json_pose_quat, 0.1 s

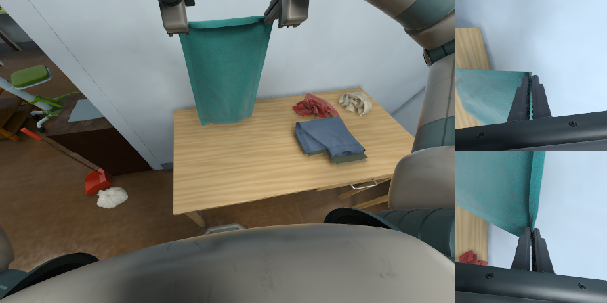R 683 -221 1358, 82 1 -58, 58 0 82, 4. L 679 37 1358, 82 1 -58, 58 1 82, 6. Base. Head -9 57. Camera 126 -11 1524, 53 -8 -84, -15 -99 0
{"right": {"position": [0.683, -0.221, 1.358], "rotation": [0.324, 0.626, 0.630, 0.327], "gripper": 0.004}, "left": {"position": [0.679, 0.037, 1.358], "rotation": [0.325, 0.625, 0.630, 0.327], "gripper": 0.006}, "base": [0.000, 0.000, 0.000], "head": [-0.151, 1.001]}

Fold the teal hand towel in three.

{"right": {"position": [0.710, -0.192, 1.344], "rotation": [0.325, 0.624, 0.630, 0.329], "gripper": 0.001}, "left": {"position": [0.705, 0.070, 1.343], "rotation": [0.325, 0.623, 0.631, 0.330], "gripper": 0.007}}
